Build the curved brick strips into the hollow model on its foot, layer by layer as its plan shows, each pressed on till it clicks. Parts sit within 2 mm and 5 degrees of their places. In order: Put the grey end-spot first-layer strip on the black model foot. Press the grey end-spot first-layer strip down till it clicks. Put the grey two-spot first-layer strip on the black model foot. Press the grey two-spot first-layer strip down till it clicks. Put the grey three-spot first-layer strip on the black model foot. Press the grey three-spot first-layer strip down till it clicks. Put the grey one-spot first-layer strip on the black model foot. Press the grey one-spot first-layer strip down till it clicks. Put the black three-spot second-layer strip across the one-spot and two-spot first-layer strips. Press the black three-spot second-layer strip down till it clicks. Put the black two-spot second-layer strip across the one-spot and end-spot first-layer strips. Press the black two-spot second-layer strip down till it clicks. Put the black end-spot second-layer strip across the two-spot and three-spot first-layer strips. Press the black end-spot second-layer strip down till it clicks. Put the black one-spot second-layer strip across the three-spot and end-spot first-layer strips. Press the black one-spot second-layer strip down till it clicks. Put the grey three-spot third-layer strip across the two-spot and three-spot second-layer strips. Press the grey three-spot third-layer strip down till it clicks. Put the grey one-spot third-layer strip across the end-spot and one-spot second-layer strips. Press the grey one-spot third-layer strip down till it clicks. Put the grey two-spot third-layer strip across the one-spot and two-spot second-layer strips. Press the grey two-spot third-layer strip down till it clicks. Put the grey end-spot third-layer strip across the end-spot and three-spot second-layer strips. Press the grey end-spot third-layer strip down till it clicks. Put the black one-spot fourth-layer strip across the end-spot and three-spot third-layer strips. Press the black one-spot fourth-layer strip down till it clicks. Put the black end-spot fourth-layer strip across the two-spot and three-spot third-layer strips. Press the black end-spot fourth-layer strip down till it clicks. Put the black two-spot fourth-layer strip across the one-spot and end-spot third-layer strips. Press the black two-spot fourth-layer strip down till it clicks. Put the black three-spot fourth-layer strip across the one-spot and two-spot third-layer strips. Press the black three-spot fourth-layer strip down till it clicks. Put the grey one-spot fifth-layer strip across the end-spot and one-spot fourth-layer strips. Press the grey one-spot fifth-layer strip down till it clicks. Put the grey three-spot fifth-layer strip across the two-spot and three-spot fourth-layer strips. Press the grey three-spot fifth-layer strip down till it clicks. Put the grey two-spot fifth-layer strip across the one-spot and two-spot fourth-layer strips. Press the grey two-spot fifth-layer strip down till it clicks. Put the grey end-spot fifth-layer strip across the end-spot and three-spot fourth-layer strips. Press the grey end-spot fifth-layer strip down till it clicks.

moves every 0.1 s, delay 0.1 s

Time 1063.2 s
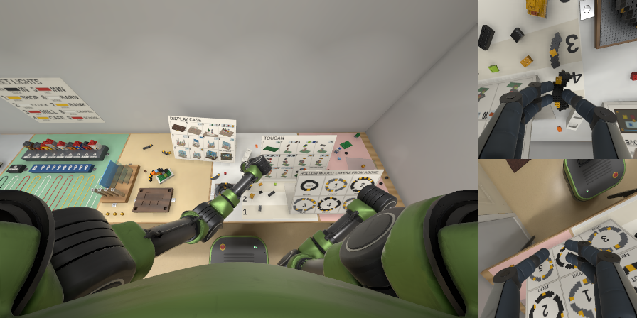C559 R622682279500600500408500538024t500479646i512520647m488520647e542656236 L515719354515597520404509525012t500515646i512486646m488487647e467649273 E500559

L505493487495452486500
L505493487495452485500
L505494487494452484500
L505494486494452484500
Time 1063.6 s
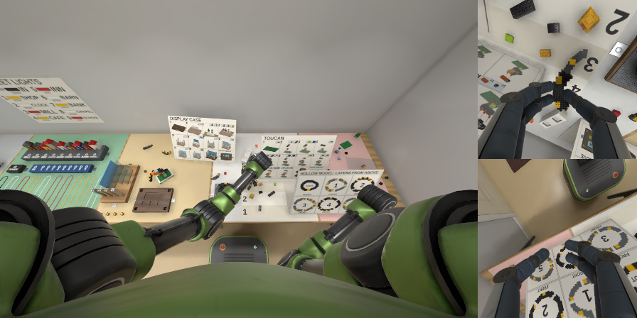C559 R622682279500600500408500538024t500479646i512520647m488520647e542656236 L517717350518595525408525471012t500516646i512487646m488488647e468648275 E500559

L505494486493453483500
L505494486491453484500
L505494487490453484500
L505494487488453486500
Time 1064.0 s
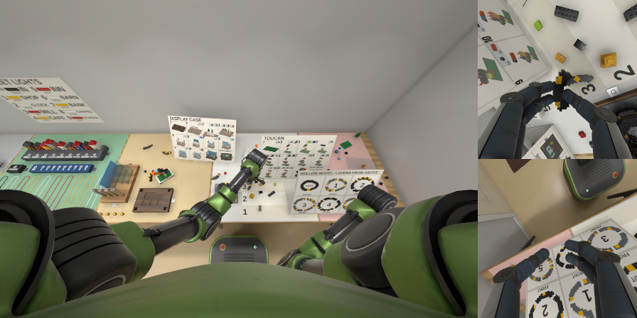C559 R622682279500600500408500538024t500479646i512520647m488520647e542656236 L519715346521594528442535427012t500516646i512487646m488488647e465649274 E500559

L505494487486453488500
L505493488484453490500
L505493488483453492500
L505494488483452494500
